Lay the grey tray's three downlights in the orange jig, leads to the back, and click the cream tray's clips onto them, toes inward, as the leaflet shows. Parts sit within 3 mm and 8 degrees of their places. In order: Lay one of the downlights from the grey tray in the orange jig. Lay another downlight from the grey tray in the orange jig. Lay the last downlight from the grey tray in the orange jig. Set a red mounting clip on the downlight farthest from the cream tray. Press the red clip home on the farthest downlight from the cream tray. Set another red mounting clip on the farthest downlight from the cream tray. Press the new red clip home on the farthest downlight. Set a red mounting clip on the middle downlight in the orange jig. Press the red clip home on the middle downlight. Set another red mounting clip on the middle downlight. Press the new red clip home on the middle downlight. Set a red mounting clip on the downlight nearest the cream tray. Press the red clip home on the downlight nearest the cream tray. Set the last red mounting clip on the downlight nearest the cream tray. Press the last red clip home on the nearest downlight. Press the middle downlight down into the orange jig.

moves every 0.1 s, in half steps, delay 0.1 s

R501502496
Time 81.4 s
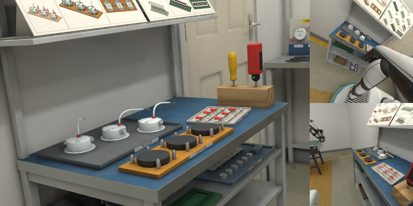C513 R608535467500600500431500573136t521485675i530648677m506649678r482650673l460647646e691454528

B500503500
B501511500
B501521500
B502532500
B502542500
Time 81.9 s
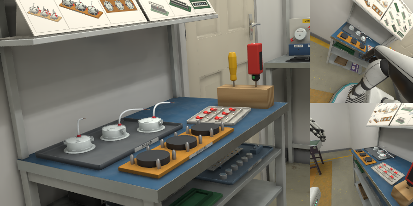C513 R603535462500600500431500573136t521485675i530648677m506649678r482650673l460647646e688454525

B503550500
R499502498 B503557500
B503562500
B503565500
B504567500
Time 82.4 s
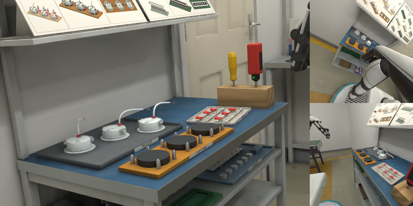C513 R581535443500600500431500573136t521485675i530648677m506649678r482650673l460647646e667454506

B504567500
B504564500
B503563501
B503557501
B503551499
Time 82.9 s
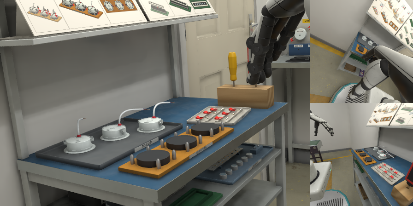C513 R553535420501600500431501572136t521485675i530648677m506649678r482650673l460647646e640454484

B502542499
B501531500
B501521500
B501510500
hold
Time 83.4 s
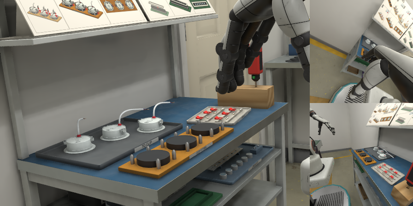C513 R540535408501600500431500573136t521485675i530648677m506649678r482650673l460647646e625454471

hold
hold
hold
hold
hold
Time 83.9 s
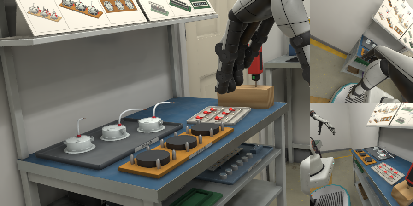C513 R540535408500600500431500573136t521485675i530648677m506649678r482650673l460647646e625454470

hold
R504506499
R504518499e503516503
R504532499e504534505
R503544501e504544505
R503554501e503544503
R504552499e503542501
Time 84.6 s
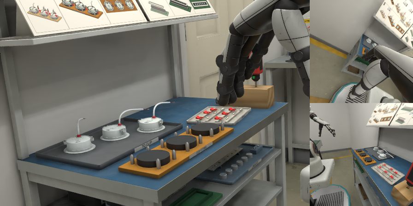C513 R540541408500600500431500573136t521485675i530648677m506649678r482650673l460647646e625460470

R504544499e503542503
R504540499e503542503
R502542499e503542503
R502542499e503542503
R504540499e503542503
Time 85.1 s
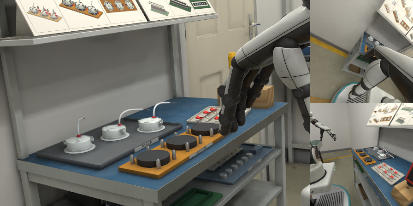C513 R540554408500600500431500573136t521485675i530648677m506649678r482650673l460647646e625471470

R504544499e503542503
R502538499e504540505
R503528501e504540505
R504512501e504524505
hold
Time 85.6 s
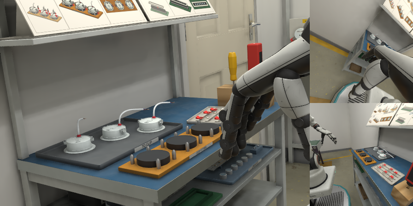C513 R540564408500600500431500573136t521485675i530648677m506649678r482650673l460647646e625482470

hold
R502504499
hold
hold
Ri499500500m500493500r500499500
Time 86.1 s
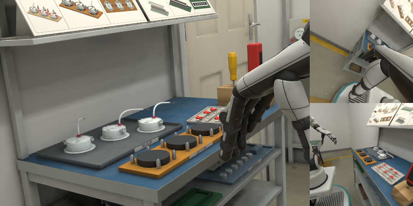C513 R540564408500600500431500573136t521485675i530648677m506649678r482650673l460647646e625483471

Ri496500500m500459494r500474501l501492504
Ri494500500m501425465r501432485l504456509
Ri493500499m503431440r503415443l509417484
Rm504463440r503445429l509423442
Rr502481450l505463438
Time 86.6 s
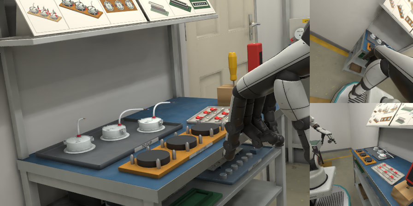C513 R540564408500600500431500573098t521484675i522644678m509564618r485558617l469559625e625483470

Rl500496461
Rm500499497r500500497l500501490
R503502501t500502500i500499500r500501493l501501494
R496502514501506502500t500507501i500494500
R485504530501512504500t500512501i500492500
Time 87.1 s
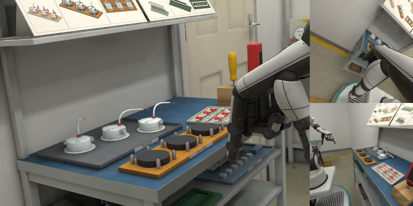C513 R540564409500600500432500573093t522486676i521640679m509562606r486557596l470555586e625483471

R473506551504520507500t500515501i500492499
R464508567505528509500t500513500i500491499
R459510577506534511500i500496500
R454510583506536513500t500507501i500493501m500500498r500500499l500500499
R455512585508536512500t500502500i500498500m500500499r501500500l500500501
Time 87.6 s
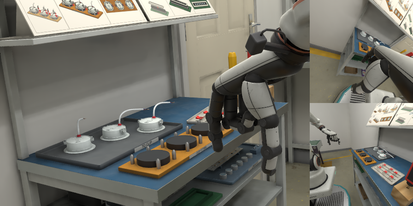C513 R530566426494600504451494587068t522505676i521628678m509562606r486557594l470556584e625483470

R455512585508534512500t500504500i500498500l500500501
R454510583506534513500t500514500i500488500m500500497r500501497l501500498
R452510584506536513500t499500500i499500500m500500501r499500500l501500500
R452510584506534513500t500497500i500502500
R452510584508534512500i500505499
